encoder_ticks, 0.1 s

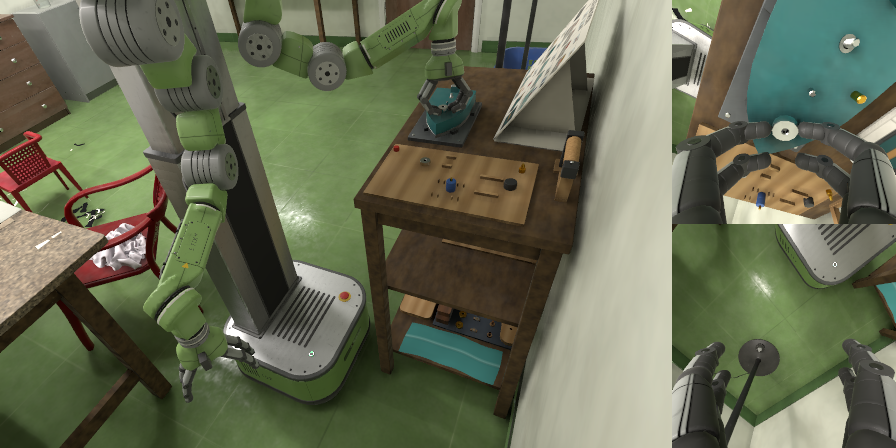R joints 68 -34 38 79 149 99 29, 176 -430 690, 0 0 -100, 60 80 0, 126, tips 18 -74 147, 18 74 147, -18 74 147, -18 -74 147. L joints 31 -24 70 68 132 150 -56, 428 343 923, 12 -19 -97, 85 52 0, 25, tips 19 20 131, 18 -20 131, -18 -21 131, -18 20 131. Torso joints 734. Base. Camera 692 -651 1483, -42 61 -67, 88 45 -14
2819,1658,2482,2944,3749,3179,2376,126,18,-74,147,18,74,147,-18,74,147,-18,-74,147,2405,1779,2845,2819,3554,3754,1412,25,19,20,131,18,-20,131,-18,-21,131,-18,20,131,734,0,0,2048

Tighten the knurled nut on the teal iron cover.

2819,1658,2482,2944,3749,3179,2376,126,18,-74,147,18,74,147,-18,74,147,-18,-74,147,2404,1783,2830,2835,3557,3749,1449,24,18,20,130,18,-20,130,-18,-21,131,-18,20,131,734,0,0,2048
